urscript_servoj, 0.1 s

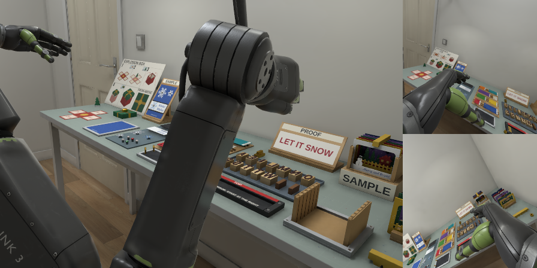R joints 1 42 64 125 -104 85 -110, 366 -460 1163, 70 65 -29, 67 -74 -3, 96, tips 15 -12 123, 21 106 124, 4 106 125, -13 107 122, -28 104 102. L joints 42 29 -8 134 34 -88 79, 492 150 1176, 51 -69 -51, -86 -43 -27, 96, tips 15 12 123, 21 -106 124, 4 -106 125, -13 -107 122, -28 -104 102. Torso joints 411. Base. Camera -119 -628 1229, 85 44 -30, 47 -88 4
servoj([0.0187, 0.7255, 1.1167, 2.1850, -1.8224, 1.4871, -1.9283]) # right
rq_move(0) # right
set_thumb([0.015, -0.012, 0.123]) # right
set_index([0.021, 0.106, 0.124]) # right
set_middle([0.004, 0.106, 0.125]) # right
set_ring([-0.013, 0.107, 0.122]) # right
set_little([-0.028, 0.104, 0.102]) # right
servoj([0.7337, 0.4988, -0.1413, 2.3450, 0.5980, -1.5345, 1.3729]) # left
rq_move(0) # left
set_thumb([0.015, 0.012, 0.123]) # left
set_index([0.021, -0.106, 0.124]) # left
set_middle([0.004, -0.106, 0.125]) # left
set_ring([-0.013, -0.107, 0.122]) # left
set_little([-0.028, -0.104, 0.102]) # left
set_torso([0.411])
set_base([0.000, 0.000, 0.0000])

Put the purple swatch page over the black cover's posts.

servoj([0.0188, 0.7259, 1.1154, 2.1839, -1.8227, 1.4865, -1.9284]) # right
servoj([0.7345, 0.4985, -0.1420, 2.3435, 0.5981, -1.5339, 1.3724]) # left
set_base([0.050, 0.010, -0.0058])
